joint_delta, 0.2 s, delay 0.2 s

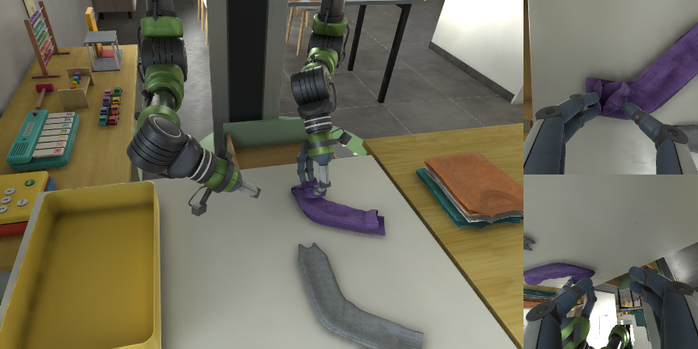R joints -6 24 74 54 -94 148, 539 -30 887, -54 34 -77, -53 -85 0, 51, tips 0 -34 146, 12 33 147, -12 33 147. L joints -17 -10 114 -23 -70 -144, 463 150 831, 0 0 -100, 95 30 0, 35, tips 0 27 146, 12 -25 147, -12 -25 147. Torso joints 644. Base. Camera 1128 -34 1416, -76 7 -64, 5 100 4

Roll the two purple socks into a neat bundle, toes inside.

R500501499500500499499t500500500i500499500m500500500 L427429567435499578510t500505500i500495500m500495500 B500500500
